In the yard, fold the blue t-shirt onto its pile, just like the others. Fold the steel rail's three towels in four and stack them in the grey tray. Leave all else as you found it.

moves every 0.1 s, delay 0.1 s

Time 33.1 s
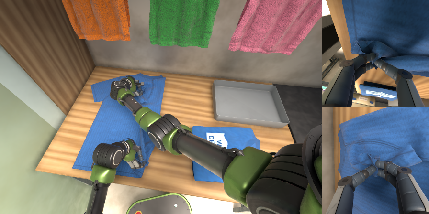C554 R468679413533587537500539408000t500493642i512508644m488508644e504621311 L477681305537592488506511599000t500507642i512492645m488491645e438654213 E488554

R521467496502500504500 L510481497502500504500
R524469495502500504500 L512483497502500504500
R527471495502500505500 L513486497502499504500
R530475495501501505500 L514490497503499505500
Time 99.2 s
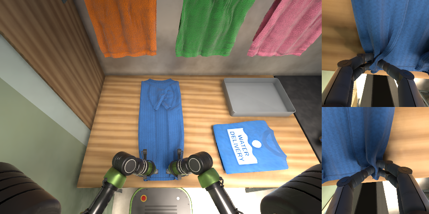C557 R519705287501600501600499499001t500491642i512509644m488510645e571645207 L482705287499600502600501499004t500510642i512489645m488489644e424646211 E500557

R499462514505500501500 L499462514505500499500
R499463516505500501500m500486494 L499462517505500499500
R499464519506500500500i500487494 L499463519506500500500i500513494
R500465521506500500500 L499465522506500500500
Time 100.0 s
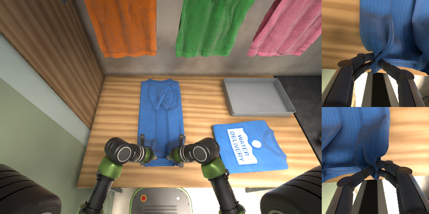C557 R519682299500599513600500499001t500491642i512509644m488509645e567648212 L482682299500599513600500499004t500510642i512489645m488489645e429649215 E500557

R499469528505500500500 L499470527505500500500
R500470529505500500500 L499470528505500500500
R500472529505500500500 L499471529505500500500
R500473530504500500500 L500472531504500500500
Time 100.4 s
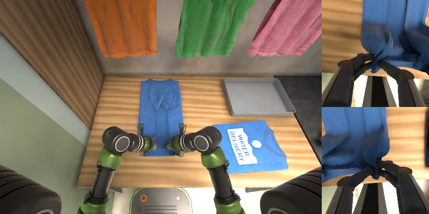C557 R519672308500598519600500499001t500491642i512509644m488509645e562652221 L482672308500598519600500499004t500510642i512489645m488489645e434652223 E500557

R499474531504500500500 L500474532504500500500
R499476533504500499500 L500476533504500501500
R499479535505500499500 L499479534505500501500
R500482536505500500500 L499482536
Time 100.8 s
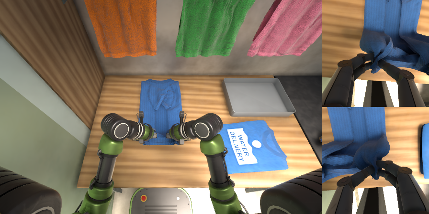C557 R519664318500597523600500499001t500491642i512509644m488509645e558654233 L482664319500597523600500499004t500510642i512489645m488489645e439654235 E500557

R500486537504500500500 L499486538504500500500
R500488538503500500500 L500488539
R499490539 L500490539
R500492540502500500500 L499492539502500500500
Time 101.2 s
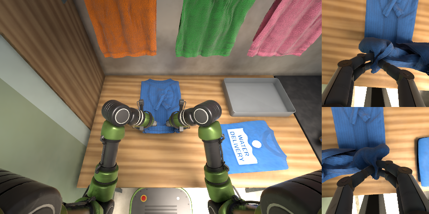C557 R519660331500596527600500499001t500491642i512509644m488509645e554655245 L482660331500596527600500499004t500510642i512489645m488489645e444655247 E500557

R499493540 L499493540
R499494540502500500500 L499494540502500500500
R499494540 L500494540502500500500
R500496540502500500500 L500496540
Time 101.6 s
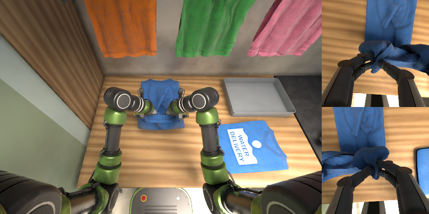C557 R519658344500596528600500499001t500491642i512509644m488509645e551654258 L481658344500596528600500499004t500510642i512489645m488489645e447654259 E500557

R500497540 L499497540502500500500
R500500540502500500500 L499500540502500500500
R500503540502500500500 L499502540503500500500
R500507539503500500500 L500507539
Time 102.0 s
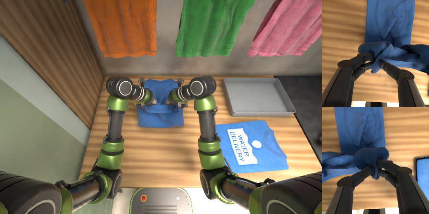C557 R519657357500596529600500499001t500491642i512509644m488509645e549652268 L481657357500596529600500499004t500510642i512489645m488489645e449652269 E500557

R499510538 L499510538503500500500
R499513537503500500500 L500514537
R499516536 L499516536503500500500
R500518535503500500500 L500518535
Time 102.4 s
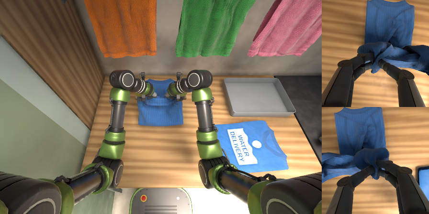C557 R519661370500595532600500499001t500491642i512509644m488509645e549650276 L481661370500595532600500499004t500510642i512489645m488489645e450650277 E500557

R500519535 L499519535503500500500
R500520534 L499520534
R500521534502500500500 L499521533
R499523532 L499522533
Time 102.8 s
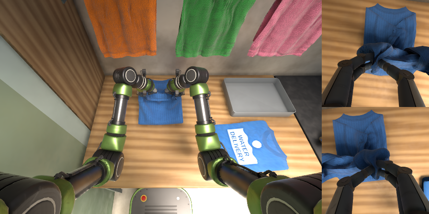C557 R519667381500594533600500499001t500491642i512509644m488509645e548647282 L481667382500594534600501499004t500510642i512489645m488489645e450647283 E500557

R499525531502500500500 L499524532
R499526530 L500526530502500499500
R500527529 L500527529
R500528528 L500528527
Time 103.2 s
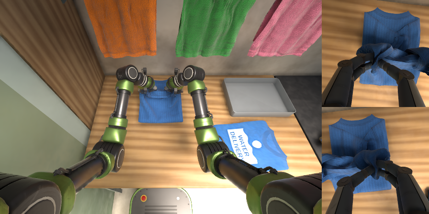C557 R518676392500594534600500499001t500491642i512509644m488509645e548644288 L481676392500594534600500499004t500510642i512489645m488489645e451644289 E500557

R499529527 L499528528
R499529527 L499529527
R499529527501500500500 L499529527
R499529527 L499529527
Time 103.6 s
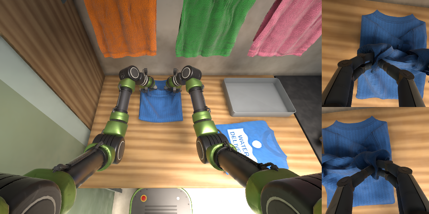C557 R518685401500594534600500499001t500491642i512509644m488509645e547640295 L481685401501594535600500499004t500510642i512489645m488489645e451640296 E500557

R499528526 L498529526
R500525521 L498525522
R500520516 L499520516
R500512509 L500512509
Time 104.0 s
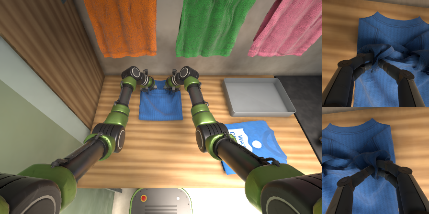C557 R518695409500594535600500499001t500491642i512509644m488509645e546634303 L481694410501594535600500499004t500510642i512489645m488489645e451635304 E500557

L500505503
hold
hold
hold
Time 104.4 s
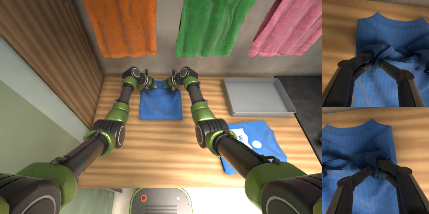C557 R518697411500594535600500499001t500491642i512509644m488509645e546632306 L481697411501594535600500499004t500510642i512489645m488489645e452632306 E500557

hold
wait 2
R500499498 L500498498
hold
hold
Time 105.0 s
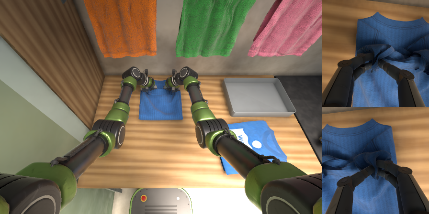C557 R518697411500594535600500499001t500491642i512509644m488509645e546632306 L481697411501594535600500499004t500510642i512489645m488489645e452632306 E500557

R500498498
hold
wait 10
R500502504 L500501504
R500504509 L500504509
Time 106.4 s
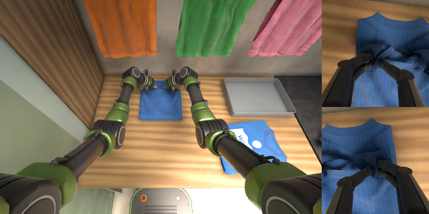C557 R518697411500594535600500499001t500491642i512509644m488509645e546632306 L481697411501594535600500499004t500510642i512489645m488489645e452632306 E500557

R500507513 L500506513
R500509514i500488495 L500508514i500513495
R500509512t500506497i500496498m500495498 L500508513t500493497i500505498m500505498
R500507509t500489502i500511501m500511501 L500508509t500510502i500490501m500490501
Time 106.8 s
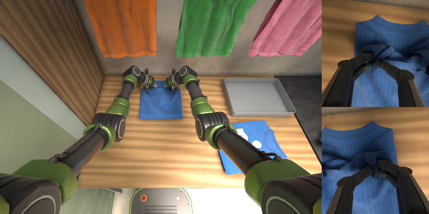C557 R518699415500594535600500499001t500491642i512509645m488509645e546627311 L481699415501594535600500499004t500510642i512489645m488489645e452628311 E500557

R501504505t500477503i500522502m500522502 L499504505t500522503i500479502m500479502
R502501502t500475503i500524502m500524502 L498501502t500524503i500478502m500478502
R503498500t500483502i500516501m500516501 L497498500i500485501
R503497499i500507500m500507500 L497497499t500507500i500494500m500493500
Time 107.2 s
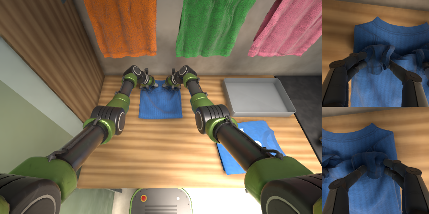C557 R518701417500594535600500499043t500469645i512530647m488530647e545622315 L481701418501594535600500499043t500531645i512470647m488471647e452623316 E500557

R503496499t500496500 L497497498m500498500
R503497498 L497497498
R503497499 L496497499
R503497498t500501500 L496497499t500499500
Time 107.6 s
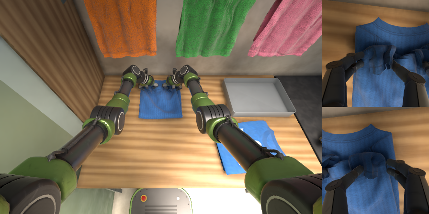C557 R519701418500594535600500499052t500464646i512533646m488533647e546622315 L480700418501594535600500499051t500535645i512467647m488467647e452623316 E500557

R503497499t500502500 L497497499
R503497499 L497497499
R503497499 L497497499
R504497498 L496497499
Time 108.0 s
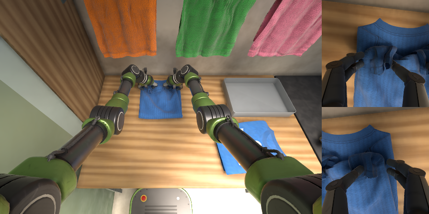C557 R520700418500594535600500499051t500465646i512534646m488533647e546622315 L479700418501594535600500499050t500534645i512467647m488467647e452623316 E500557

R504497498 L497497499
R503496498 L497496498
R502490497 L498490497
R501483495 L499483495
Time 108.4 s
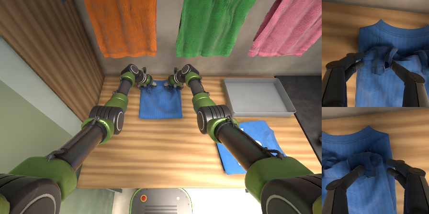C557 R521700418500594535600500499051t500465646i512534646m488533647e547622315 L478699419501594535600500499050t500534645i512467647m488467647e451623316 E500557

R501477491 L500477491
R501474487 L500474487
R500475481 L500475481
R500478478 L500478478
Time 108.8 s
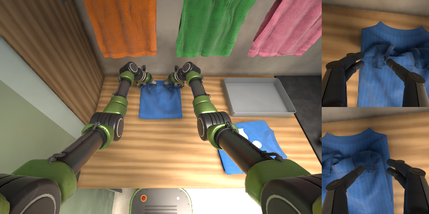C557 R522693416500594535600500499051t500465646i512534646m488533647e547627311 L478693416501594535600500499050t500534645i512467647m488467647e451627312 E500557

R500485481 L500485481
hold
R500496495 L500496495
hold
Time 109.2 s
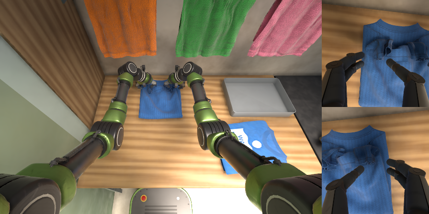C557 R522688411500594535600500499051t500465646i512534646m488533647e548633305 L478688411501593535600500499050t500534645i512467647m488467647e450633306 E500557

hold
hold
hold
hold
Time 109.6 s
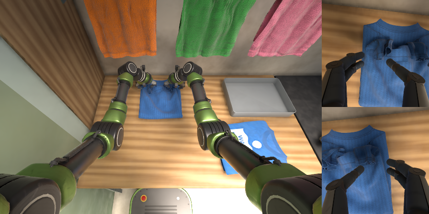C557 R522688411500594535600500499051t500465646i512534646m488533647e548633304 L477688411501594535600500499050t500534645i512467647m488467647e450633305 E500557

R499499493500503501500t500505500i500495500m500495500 L497499494501503502500t500495500i500505500m500505500
R497500487499506502500 L493499489501507503500
R494500477499511504500t500505500i500495500m500495500 L488500481502512506500t500495500i500505500m500505500
R492499470498514505500t500505500i500495500m500495500 L484499475502516507500t500499500i500501500m500501500
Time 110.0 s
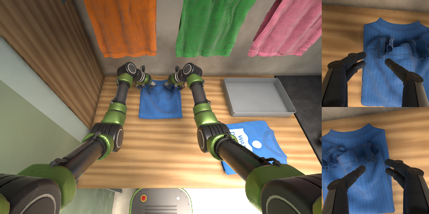C557 R521688408500594535600501496043t500469646i512530647m488530647e548635302 L476688409500593536600502495042t500530645i512471647m488471647e450634304 E500557

R490500465498517506500t500505499m500496499 L483500470503519508500t500495499i500505499m500505499
R490501465498518506500t500502500m500497500 L482500468503520509500t500498500i500503500m500503500
R490502466498518506500t500505499i500497499m500496499 L482501466503521509500t500496499i500504499m500504499
R490503467498518506500t500499500i500499500m500499500 L483501465503521509500t500501500i500499500m500500501
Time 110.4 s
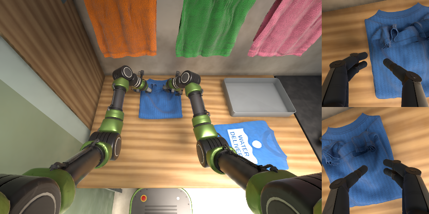C557 R518689398501595533597507477035t500474645i512526646m488526646e547642292 L471688401500592539596511475035t500527645i512475646m488474646e448639298 E500557

R490503468498518507500t500499500 L484502465503521509500t500500501i500499500m500500501
R490503469498518507500 L485501464503520509500t500501501m500500501
R490503470498518506500m500501500 L485502463502519510500
R490504471497518506500 L486502462501519512500m500500499
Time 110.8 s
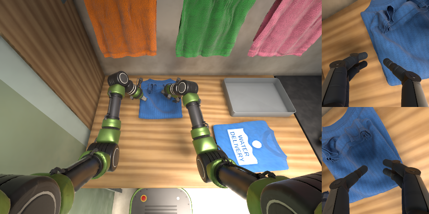C557 R515690388500595530590513458034t500474645i512525646m488524646e547648281 L465689390500590543586522454035t500527646i512474646m488475647e446644289 E500557

R489505472496517505500 L487503462500518513500
R489505473495517505500 L488505461499518514500
R489506474495517505500 L489507460498517515500
R490507475494517505500 L489509459498517515500
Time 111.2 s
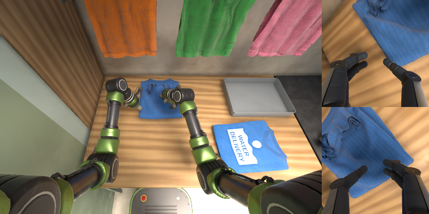C557 R511692380500597526579516441034t500474645i512525646m488525646e547651273 L461690378496590544571533438035t500527646i512474646m488475646e446649280 E500557

R490508476495517505500 L490510458498517516500
R490509476494517505500 L491511456498517515500
R489510477495517505500 L491512455499517515500
R489510478495517505500 L491514456499516515500
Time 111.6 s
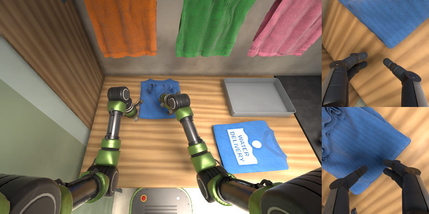C557 R508694372499598520565516426034t500474645i512525646m488525646e547652267 L457693365490589544551542425035t500527646i512474646m488474646e446652270 E500557

R490509482495514505500 L493513461499514513500
R492507486496511504500 L495510469499511511500
R495504492498507502500 L497506480
R498502496499504501500
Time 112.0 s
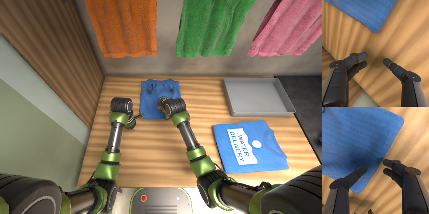C557 R505697367496599515552515416034t500474645i512525646m488525646e547653264 L455697353484588545533548419035t500527646i512474646m488474646e446654259 E500557

hold
hold
hold
hold
hold
